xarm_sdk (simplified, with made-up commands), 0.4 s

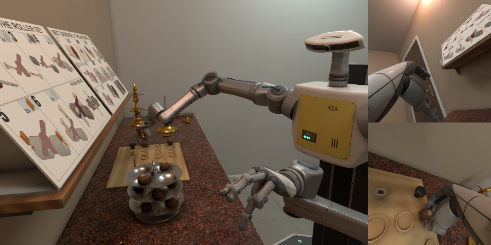R 548 -812 38, -7 -3 -100, 46 -89 0, 28, tips 15 29 134, 26 74 135, 7 73 135, -11 47 60. L 722 212 237, 89 2 -46, -44 -23 -87, 104, tips 9 10 133, 25 -111 135, 7 -113 136, -11 -44 71. Base. Camera 1027 575 558, -46 -85 -27, -87 49 -5
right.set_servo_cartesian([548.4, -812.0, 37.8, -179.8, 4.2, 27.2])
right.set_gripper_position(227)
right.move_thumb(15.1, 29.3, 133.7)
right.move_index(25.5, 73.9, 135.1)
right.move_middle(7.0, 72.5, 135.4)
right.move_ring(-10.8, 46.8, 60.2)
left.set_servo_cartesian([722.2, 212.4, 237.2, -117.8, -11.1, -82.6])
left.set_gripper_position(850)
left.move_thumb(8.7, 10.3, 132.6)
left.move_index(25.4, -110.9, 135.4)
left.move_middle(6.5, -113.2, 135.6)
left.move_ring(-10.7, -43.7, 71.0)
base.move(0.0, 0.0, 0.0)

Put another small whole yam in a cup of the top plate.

right.set_servo_cartesian([552.2, -796.8, 78.2, -179.7, 3.7, 29.2])
right.set_gripper_position(106)
right.move_thumb(15.0, 39.2, 131.0)
right.move_index(25.2, 69.3, 134.0)
right.move_middle(6.7, 66.8, 133.1)
right.move_ring(-10.8, 46.9, 60.2)
left.set_servo_cartesian([722.1, 212.5, 237.3, -117.8, -11.1, -82.6])
left.move_thumb(8.6, 10.3, 133.1)
left.move_index(26.1, -112.8, 134.6)
left.move_middle(6.1, -112.7, 135.8)
left.move_ring(-10.7, -43.6, 70.8)
